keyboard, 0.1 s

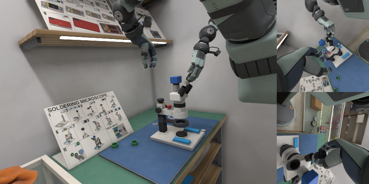R 227 83 696, -43 82 38, -26 30 -92, 23, tips 12 21 104, 20 55 106, 5 57 105, -8 36 47. L 40 6 594, 1 100 0, -59 1 -81, 30, tips 12 -18 105, 20 -60 105, 5 -61 105, -9 -34 55. Base. Camera 420, -2 18 98, 99 11 0

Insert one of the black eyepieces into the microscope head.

R> a1 f1 s1 x15
